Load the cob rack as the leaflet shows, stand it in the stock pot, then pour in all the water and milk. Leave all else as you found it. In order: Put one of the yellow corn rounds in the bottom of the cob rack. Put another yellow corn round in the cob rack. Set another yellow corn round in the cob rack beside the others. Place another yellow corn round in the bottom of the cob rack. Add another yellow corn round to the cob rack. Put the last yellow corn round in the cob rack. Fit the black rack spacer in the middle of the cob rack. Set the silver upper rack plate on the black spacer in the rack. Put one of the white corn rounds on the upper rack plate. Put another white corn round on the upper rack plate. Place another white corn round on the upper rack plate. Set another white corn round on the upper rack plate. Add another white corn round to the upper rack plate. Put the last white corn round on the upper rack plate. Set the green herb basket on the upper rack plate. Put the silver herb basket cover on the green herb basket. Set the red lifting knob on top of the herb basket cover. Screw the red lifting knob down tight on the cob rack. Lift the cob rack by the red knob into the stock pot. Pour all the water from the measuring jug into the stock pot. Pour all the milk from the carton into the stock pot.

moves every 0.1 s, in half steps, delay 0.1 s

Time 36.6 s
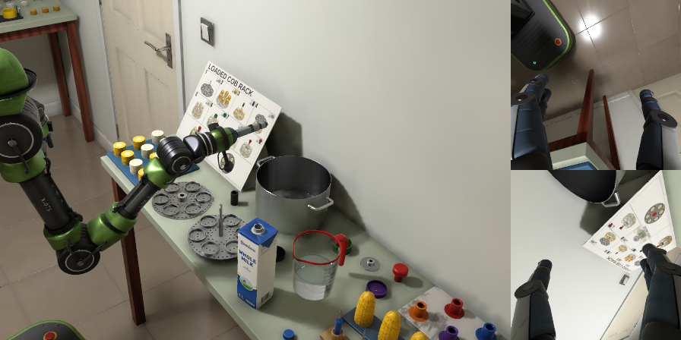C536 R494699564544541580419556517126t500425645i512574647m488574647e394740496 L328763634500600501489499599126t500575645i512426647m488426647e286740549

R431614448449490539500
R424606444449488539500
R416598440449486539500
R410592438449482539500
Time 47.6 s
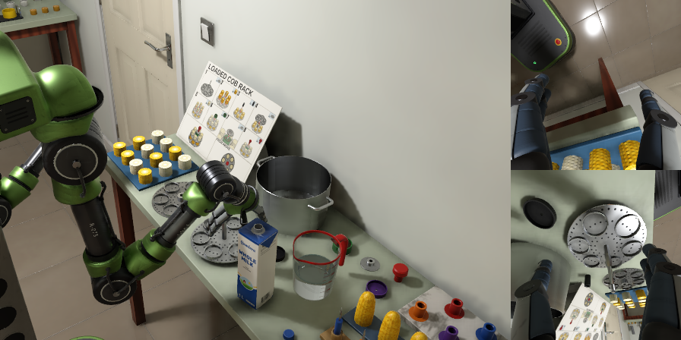C536 R495738520491594534404501472126t500425645i512574647m488574647e421742474 L364763616500600501489499599126t500575645i512426647m488426647e323740531

B502496501
B502495500
B502495500
B502495500
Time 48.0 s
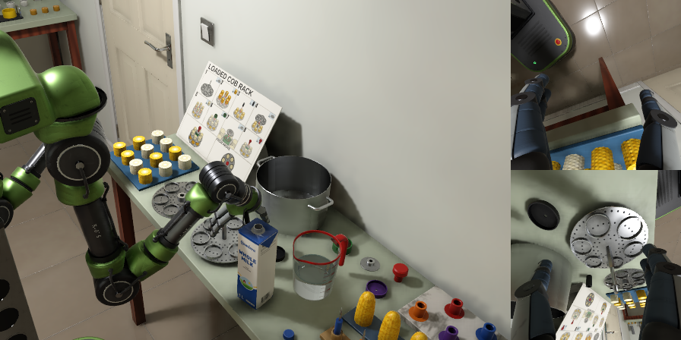C536 R496738520491594534404501472126t500425645i512574647m488574647e423742473 L366763615500600501488499599126t500575645i512426647m488426647e325740530

B502495500
B501494500
B501494500
B502495500
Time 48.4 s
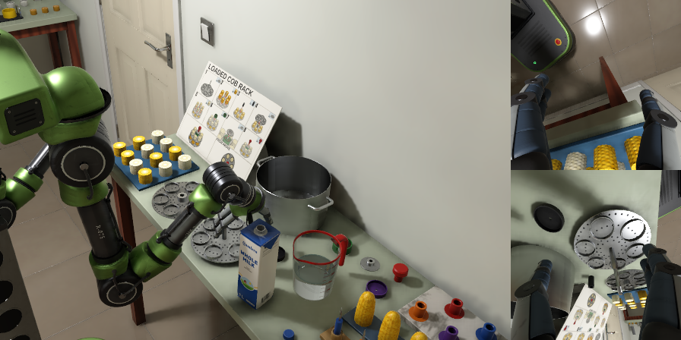C536 R498738519491594533404501472126t500425645i512574647m488574647e425742472 L368763614500600501488499599126t500575645i512426647m488426647e327740529

B502495500
B502495500
B502494500
B502494500
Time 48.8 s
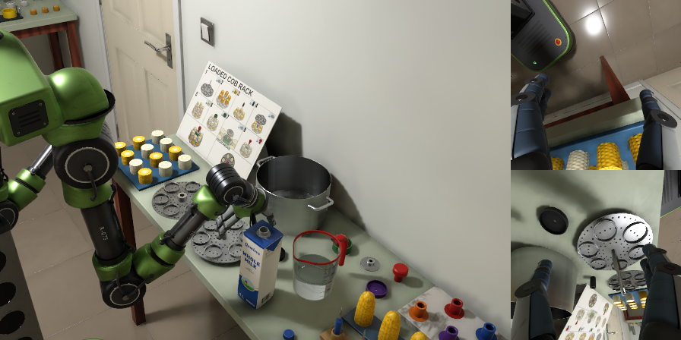C536 R500738518491594533404501472126t500425645i512574647m488574647e427742471 L370763613500600501488499599126t500575645i512426647m488426647e329740528

B502494500
B502495500
B502495500
B501495500
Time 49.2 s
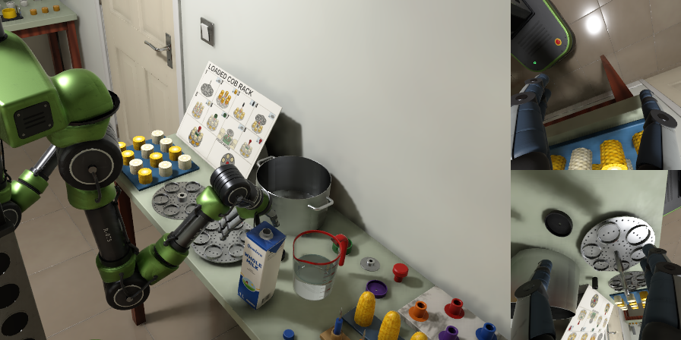C536 R503738517491594533404501472126t500425645i512574647m488574647e429742470 L372763612500600501488499599126t500575645i512426647m488426647e331740527

B501495500
B501495500
B502496500
B502496500
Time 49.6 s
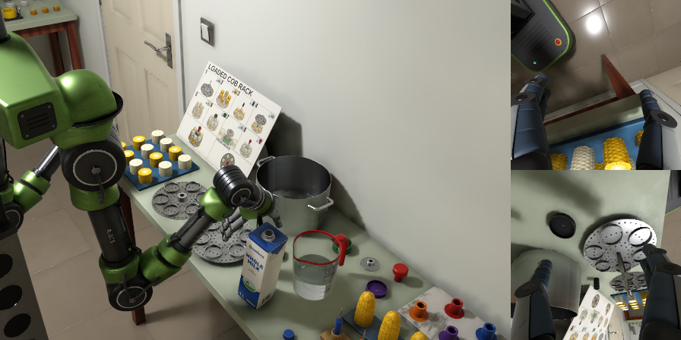C536 R505738516491594533404501472126t500425645i512574647m488574647e431742469 L374763611500600501488499599126t500575645i512426647m488426647e333740526

B502496500
B501496501
B501497501
B501497500
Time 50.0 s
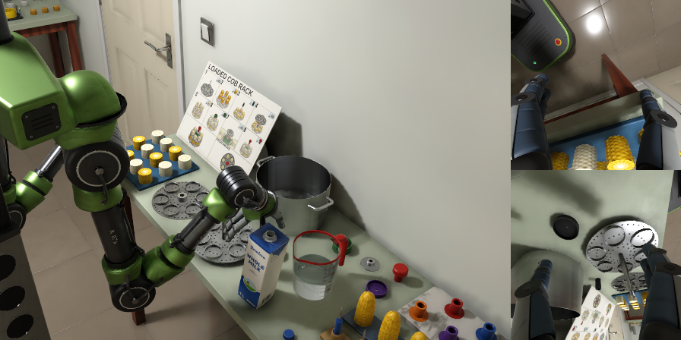C536 R506738515491594533404501472126t500425645i512574647m488574647e433742469 L376763611500600501488499599126t500575645i512426647m488426647e335740525

B501497500
B501497500
B501498500
B500498500
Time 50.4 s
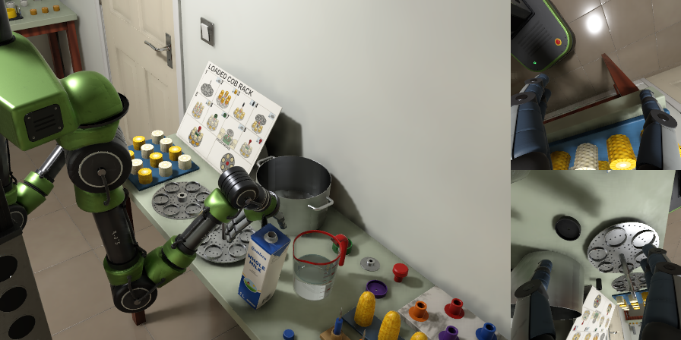C536 R507738515491594533404501472126t500425645i512574647m488574647e434742468 L377763610500600501488499599126t500575645i512426647m488426647e336740525

hold
B500499500
hold
hold
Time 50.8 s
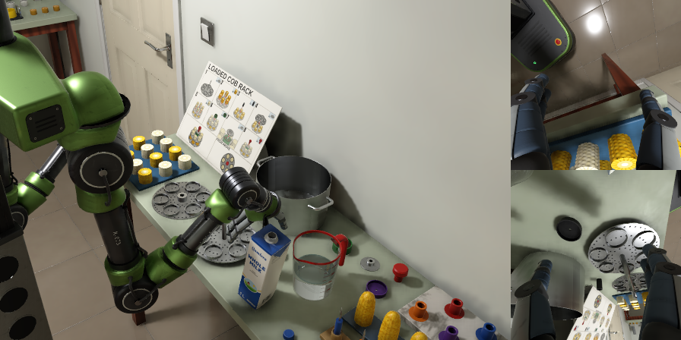C536 R508738514491594533404501472126t500425645i512574647m488574647e435742468 L377763610500600501488499599126t500575645i512426647m488426647e336740524

B501499500
B501498500
B501497500
B501496500
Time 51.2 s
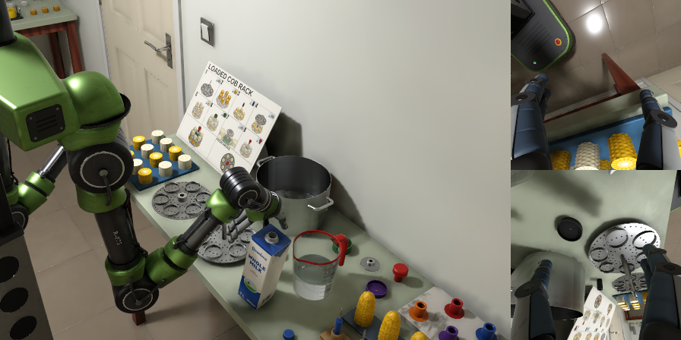C536 R508738515491594533404501472126t500425645i512574647m488574647e435742468 L377763610500600501488499599126t500575645i512426647m488426647e337740524

B502494500
B502492500
B503491500
B503491500
